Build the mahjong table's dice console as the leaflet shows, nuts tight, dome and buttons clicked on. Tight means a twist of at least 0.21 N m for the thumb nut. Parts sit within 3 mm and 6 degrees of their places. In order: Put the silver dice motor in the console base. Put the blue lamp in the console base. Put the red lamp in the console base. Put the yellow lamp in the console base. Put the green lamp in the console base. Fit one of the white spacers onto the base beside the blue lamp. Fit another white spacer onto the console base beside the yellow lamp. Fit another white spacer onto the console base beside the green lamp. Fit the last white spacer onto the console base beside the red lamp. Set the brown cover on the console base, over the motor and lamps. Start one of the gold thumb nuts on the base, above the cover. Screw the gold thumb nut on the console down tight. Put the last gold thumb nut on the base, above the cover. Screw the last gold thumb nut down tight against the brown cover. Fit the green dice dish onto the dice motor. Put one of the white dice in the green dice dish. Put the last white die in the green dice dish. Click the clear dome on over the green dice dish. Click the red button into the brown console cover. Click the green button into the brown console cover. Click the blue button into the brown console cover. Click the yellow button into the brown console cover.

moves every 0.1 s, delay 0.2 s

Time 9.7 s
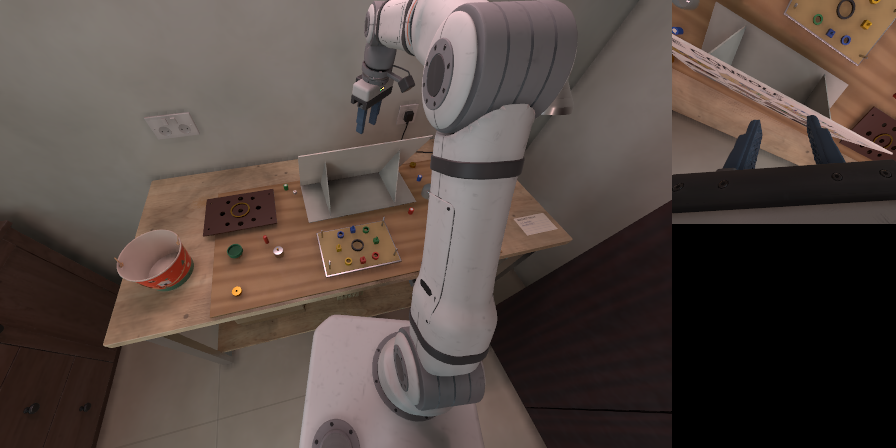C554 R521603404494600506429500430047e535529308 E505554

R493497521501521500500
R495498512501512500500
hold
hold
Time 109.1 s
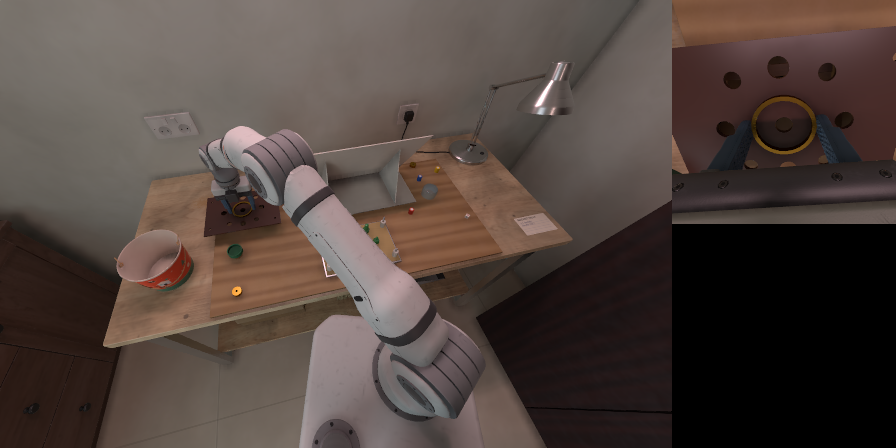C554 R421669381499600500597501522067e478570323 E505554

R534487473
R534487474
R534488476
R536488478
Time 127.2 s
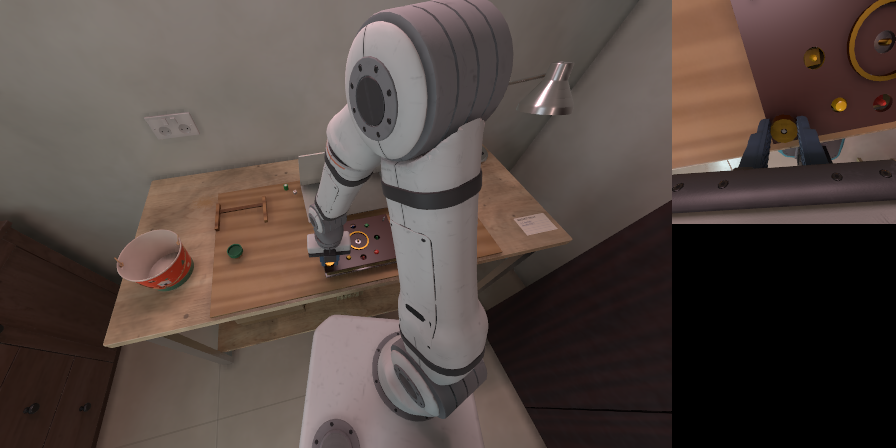C554 R496670331500600500600500498027e517526297 E505554

R500501500500560500500
R500501500500560500500
R500501500500559500500
R500501500500560500500
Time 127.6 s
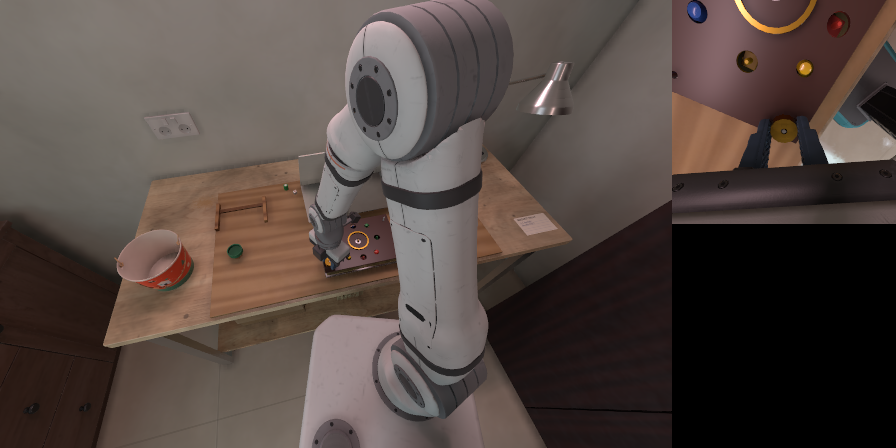C554 R496670331500600500561500421027e517526297 E505554

R500501500500560500500
R500501500500560500500
R500501500500556500500
R500501500500535500500
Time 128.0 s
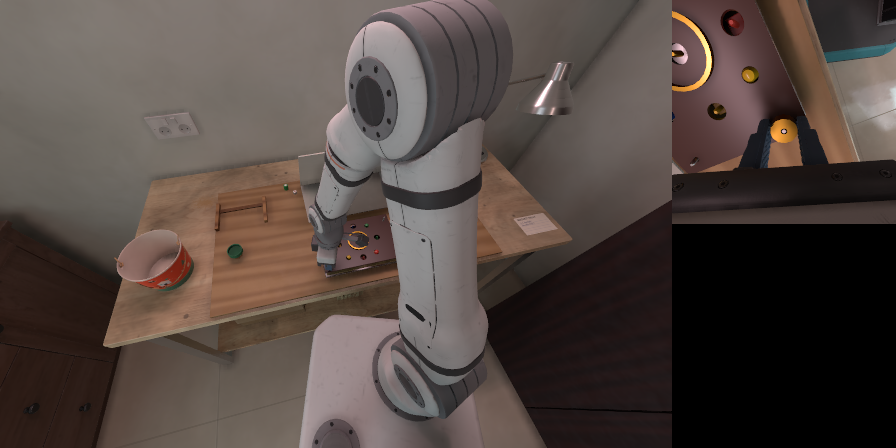C554 R496670331500600500477500403027e517526297 E505554

R500501500500513500500
hold
hold
R500501500500500500510
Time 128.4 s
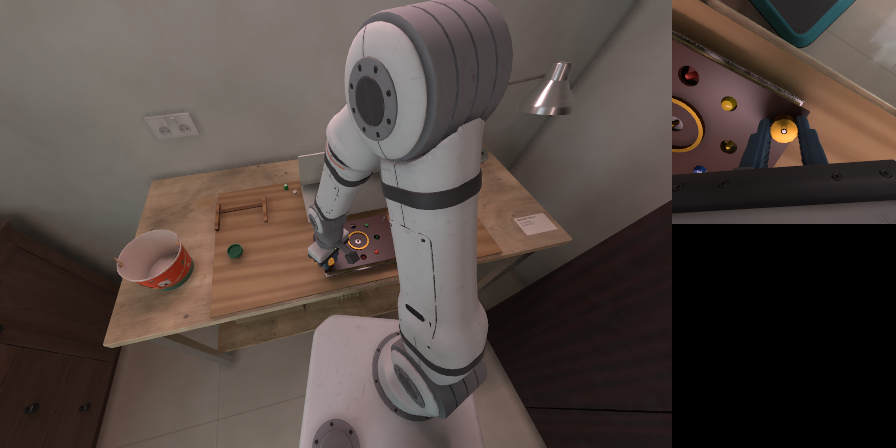C554 R496670331500600500432500427027e517526297 E505554

R500501500500500500508
hold
hold
R500500500500496500500
R500499500500475500500
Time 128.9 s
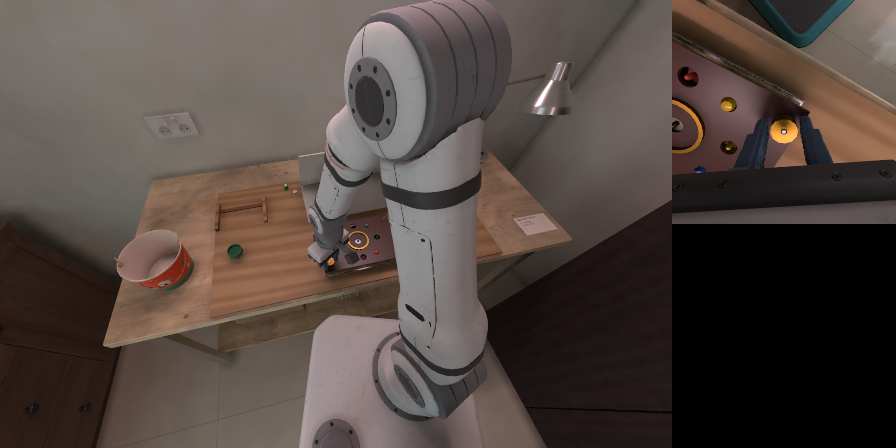C554 R496670331500600500431500428035e516526297 E505554

R500499500500453500500
R500499500500443500500
R500499500500441500500
R500499500500441500500
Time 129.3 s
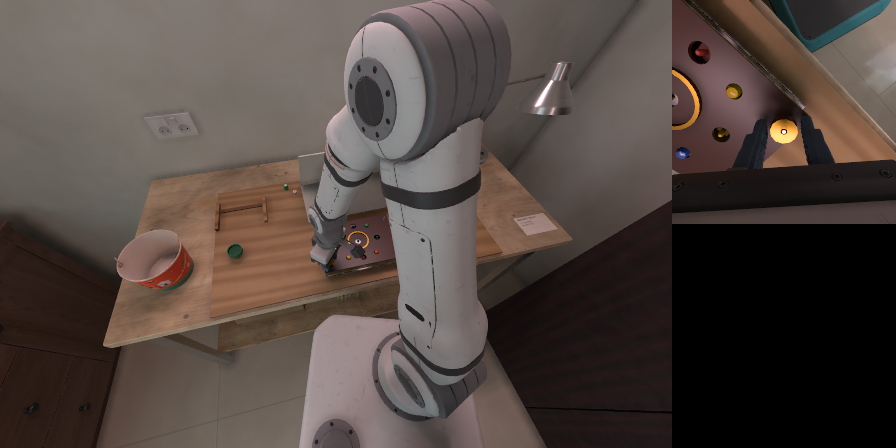C554 R496670331500600500452500412035e517526297 E505554

R500499500500441500500
R500500500500441500500
R500500500500441500500
R500500500500441500500
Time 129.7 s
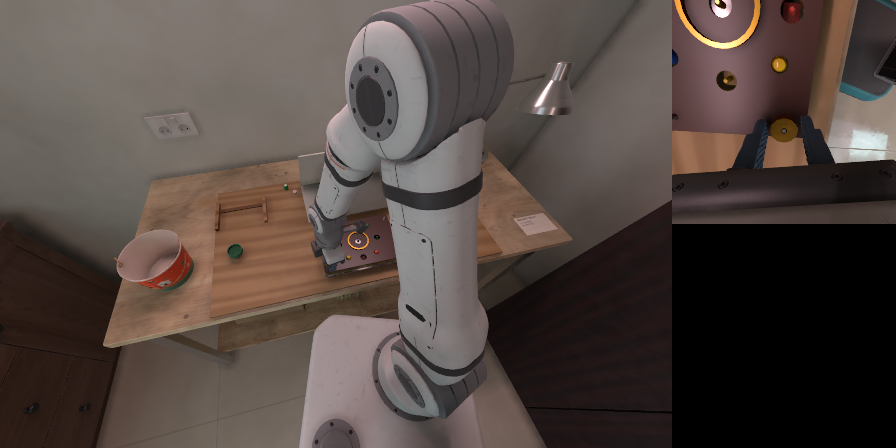C554 R496670331500600500547500412035e517526297 E505554

R500499500500441500500
R500500500500441500500
R500500500500441500500
R500500500500441500500
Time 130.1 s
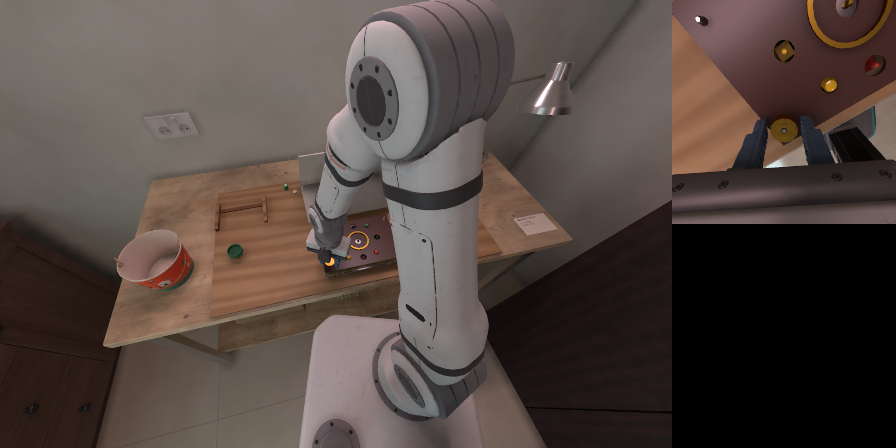C554 R496670331500600500596500470035e517526297 E505554

R500500500500441500500
R501500500500441499500
R501500500500441499500
R500500500500441500500
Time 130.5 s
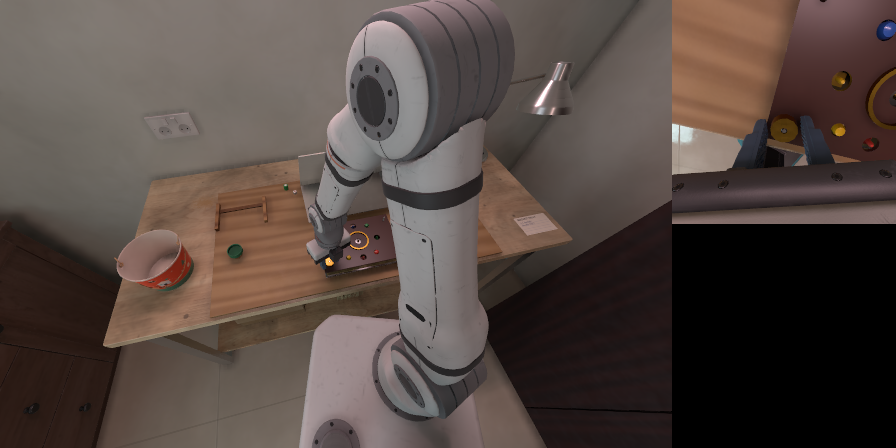C554 R496670331500600500576500564035e517526297 E505554

R500500500500441501500
R500500500500441500500
R500499500501441500500
R500499500500441500500
